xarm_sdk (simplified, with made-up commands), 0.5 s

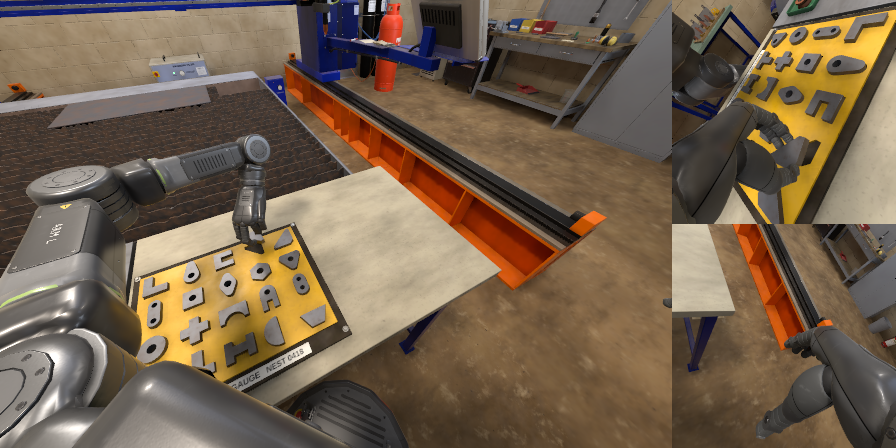R 332 -400 1062, 0 0 -100, 100 0 0, 96, tips 15 -12 123, 21 106 124, 4 106 125, -13 107 122, -28 104 102. L 382 385 924, 0 0 -100, 97 24 0, 26, tips 15 -26 124, 24 -67 125, 6 -68 125, -10 -43 56, -22 -42 51. Base. Head 20 45. Camera 84 28 1392, 64 24 -73, 34 -94 -1
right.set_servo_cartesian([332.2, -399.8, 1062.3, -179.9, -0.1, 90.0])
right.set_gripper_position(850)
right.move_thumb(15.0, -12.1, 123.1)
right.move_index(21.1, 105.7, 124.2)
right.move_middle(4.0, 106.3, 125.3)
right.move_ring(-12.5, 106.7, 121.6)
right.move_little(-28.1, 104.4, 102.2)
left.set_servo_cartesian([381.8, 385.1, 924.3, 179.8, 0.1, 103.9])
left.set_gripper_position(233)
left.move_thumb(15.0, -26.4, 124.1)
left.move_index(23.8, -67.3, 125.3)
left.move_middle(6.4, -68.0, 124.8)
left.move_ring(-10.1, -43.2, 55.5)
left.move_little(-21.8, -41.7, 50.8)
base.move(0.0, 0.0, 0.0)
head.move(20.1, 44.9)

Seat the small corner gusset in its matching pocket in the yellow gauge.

right.set_servo_cartesian([332.1, -399.8, 1062.2, -179.8, 0.0, 90.0])
right.move_thumb(14.9, -12.0, 123.1)
left.set_servo_cartesian([372.3, 387.4, 900.8, 180.3, -0.3, 92.0])
left.set_gripper_position(102)
left.move_thumb(16.7, -41.4, 120.1)
left.move_index(22.7, -58.6, 123.2)
left.move_middle(5.7, -61.5, 122.1)
left.move_ring(-10.2, -43.5, 55.3)
left.move_little(-21.4, -41.7, 50.8)
base.move(0.0, -0.1, 0.0)
